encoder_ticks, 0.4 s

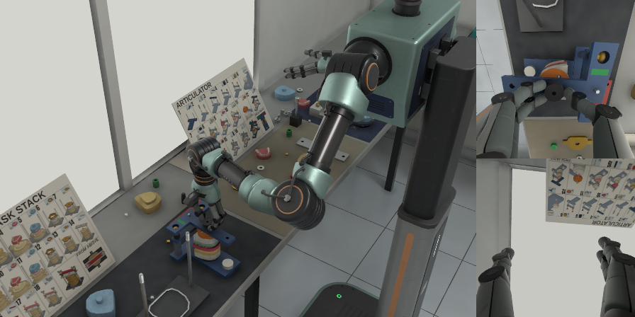R joints -30 9 138 0 -32 -89, 474 -244 1135, 97 4 -25, -7 99 -12, 126, tips 0 -75 146, 12 74 147, -12 74 147. L joints -13 49 109 47 -90 -169, 363 424 951, 0 0 -100, 100 -6 0, 26, tips 0 21 145, 12 -22 146, -12 -21 146. Torso joints 867. Base. Camera -378 1319 2019, 47 -66 -59, -82 -58 0
1707,2146,3615,2043,1686,1035,126,0,-75,146,12,74,147,-12,74,147,1900,2609,3292,2588,1022,123,26,0,21,145,12,-22,146,-12,-21,146,867,0,0,2048

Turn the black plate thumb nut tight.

1707,2146,3615,2043,1687,1035,126,0,-75,146,12,74,147,-12,74,147,1900,2609,3292,2589,1023,129,34,0,27,145,12,-25,146,-12,-25,146,867,0,0,2048
